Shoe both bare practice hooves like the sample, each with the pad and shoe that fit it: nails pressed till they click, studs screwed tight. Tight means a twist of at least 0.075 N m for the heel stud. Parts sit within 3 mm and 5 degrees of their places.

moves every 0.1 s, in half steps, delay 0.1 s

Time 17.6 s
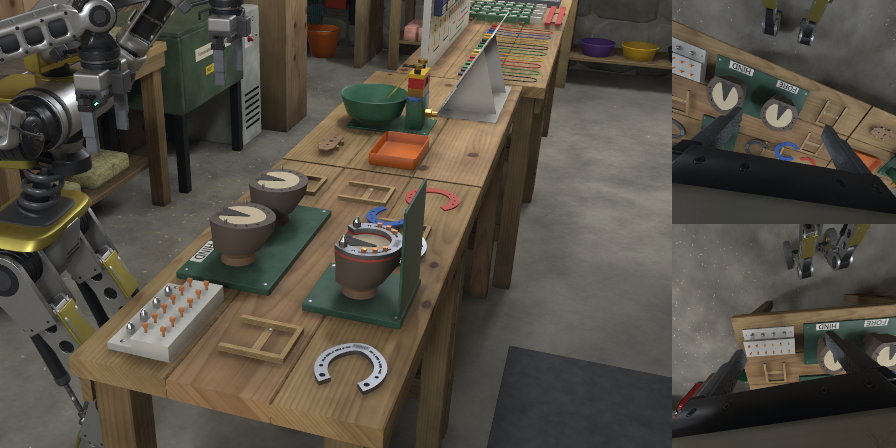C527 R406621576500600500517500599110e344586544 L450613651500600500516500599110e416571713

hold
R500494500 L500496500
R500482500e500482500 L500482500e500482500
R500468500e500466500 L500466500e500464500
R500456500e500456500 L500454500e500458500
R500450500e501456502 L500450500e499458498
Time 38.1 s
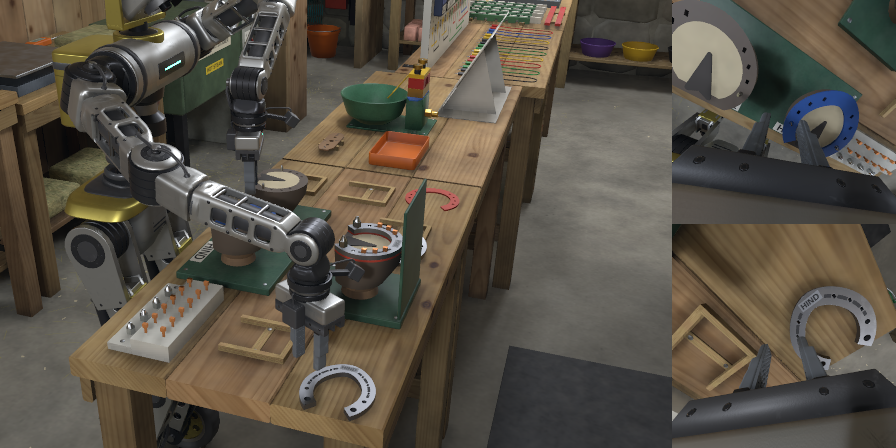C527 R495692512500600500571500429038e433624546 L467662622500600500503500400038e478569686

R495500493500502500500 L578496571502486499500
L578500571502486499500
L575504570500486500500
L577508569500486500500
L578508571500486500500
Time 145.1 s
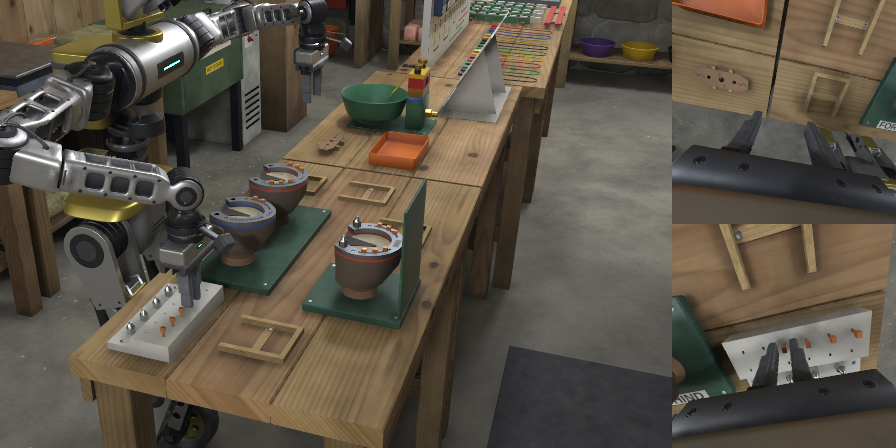C527 R443687550500600500469500405017e376611532 L491651736500600500466500406060e439612784

hold
hold
R500494500
R500482500
R500468500
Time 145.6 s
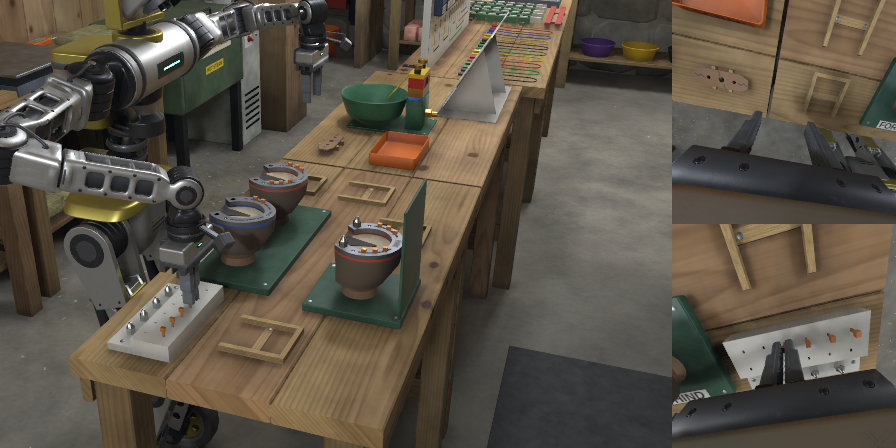C527 R443686550500600500469500405005e376610532 L491651736500600500466500406060e439612784

R500456500
R502442504
R504426509
R515420524
R527424547
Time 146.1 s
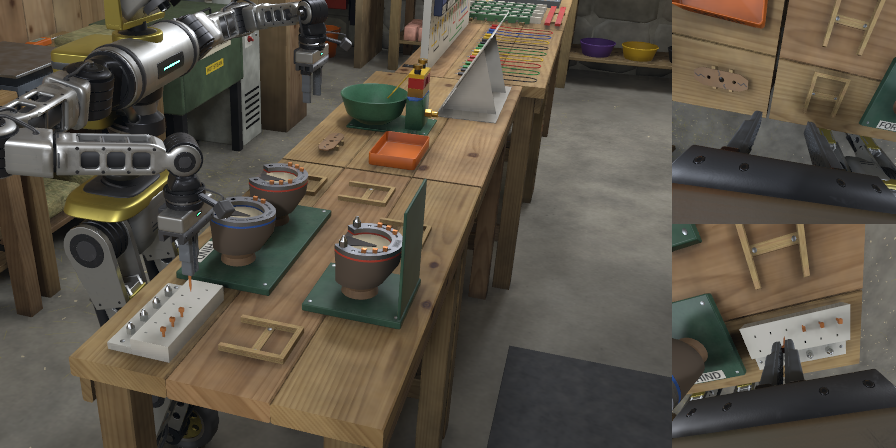C527 R444668552500600500469500405005e375609532 L491651736500600500467500406060e439612784

R537434567
R544448577e584492493 Le501500502
R547460584
R548466586
R548474588
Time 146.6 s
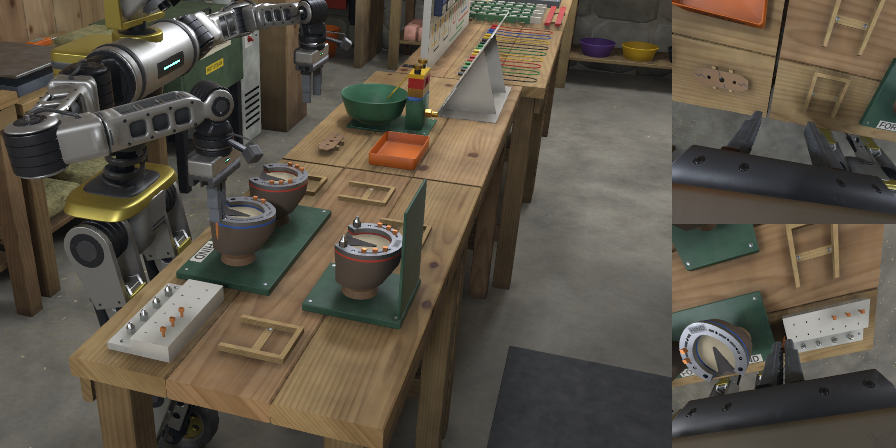C527 R456654574500600499469499405005e398607531 L491651736500600500466500406060e439612784

R551480589
R551486589e605488532
R548492588e597482539
R542500578e582492539
R536506563e566498537
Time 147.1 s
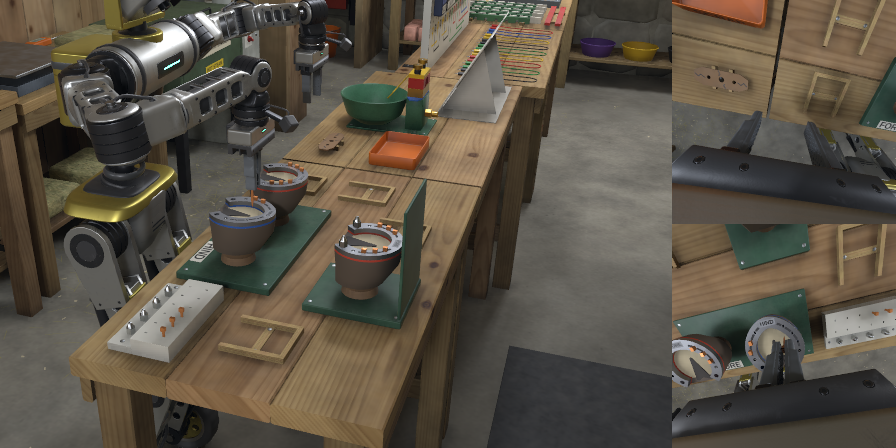C527 R469651598500600499469499405005e426604540 L491651736500600500466500406060e439612784

R527510547
R518514532
R510518518
R503518507
R501516502
